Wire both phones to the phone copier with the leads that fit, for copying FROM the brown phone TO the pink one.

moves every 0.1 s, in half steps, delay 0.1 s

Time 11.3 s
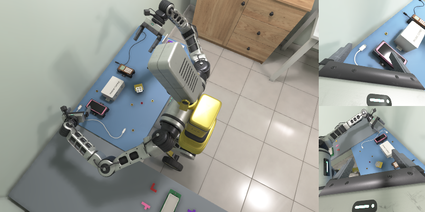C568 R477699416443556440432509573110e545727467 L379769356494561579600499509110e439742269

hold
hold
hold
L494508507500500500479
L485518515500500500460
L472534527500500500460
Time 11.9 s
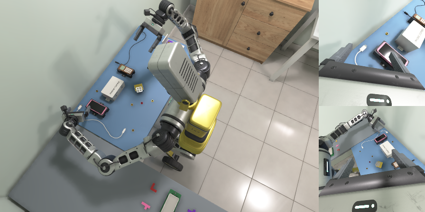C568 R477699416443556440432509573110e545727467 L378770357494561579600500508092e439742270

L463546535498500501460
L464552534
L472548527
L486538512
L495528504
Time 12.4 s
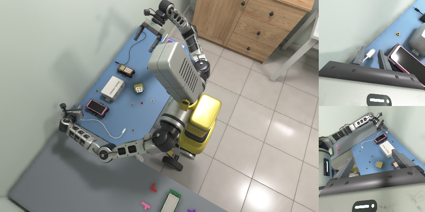C568 R477699416443556440432509573110e545727467 L369782365494562578600500508036e435746285

L500520500
L500516500
hold
hold
hold
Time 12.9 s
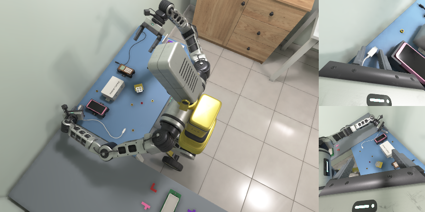C568 R477699416443556440432509573110e545727467 L369786365493562578600500508036e436747287

L499500498501500502463
hold
L500500500500500500500
L500502500
hold
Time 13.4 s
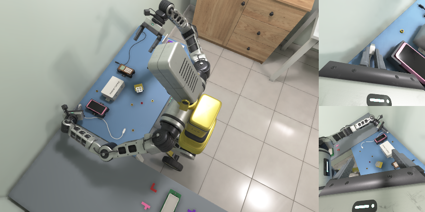C568 R477699416443556439432509573110e545727467 L369786365493562578600501508014e436748287

hold
L504486498500496500500
L506466500500492500500
L511434495500486500500
L517410495500480500500
L533404497500478500500
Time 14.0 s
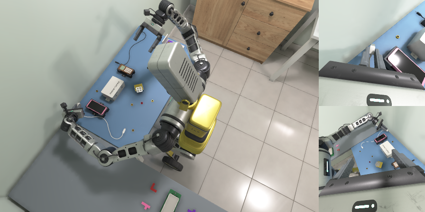C568 R477699416443556439432509573110e545727467 L371779365488562578599501515014e436745281

L548410500500476500500
L557426502501472497500
L563438506501468497500
L573448509502464499500
L584454508499464498500
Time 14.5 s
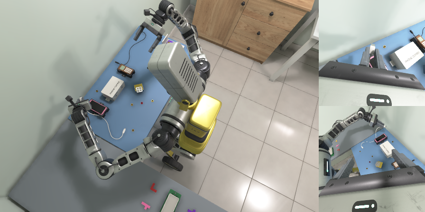C568 R477699416443556439432509573110e545727467 L385755365466562571591501542014e439736265

L590462512499464498500
L591472516499462498500
L591484521501464497500
L589496526502466499500
L587512533500468500500
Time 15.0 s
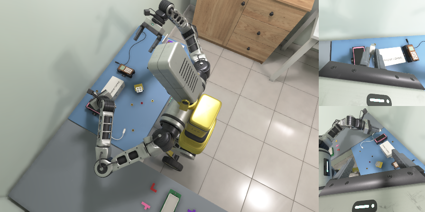C568 R477699416443556439432509573110e545727467 L410747369445562556571500570014e437733267

L588526539499470498500
L585538543499474498500e485522615
L581548544500476500500e492504616
L579552543500474500500e499486622
L577556544499476498500e508478622
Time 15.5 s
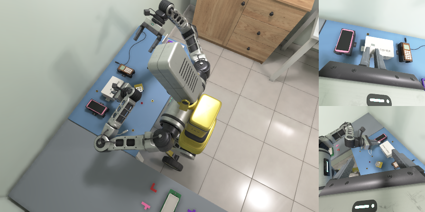C568 R477699416443556440432509573110e545727467 L431755379433562541553500585014e432738295

L573560545499486498500e516472610
L566562544e518470590
L545562535e519478566
L520560526e512482540
L497550519e507478523
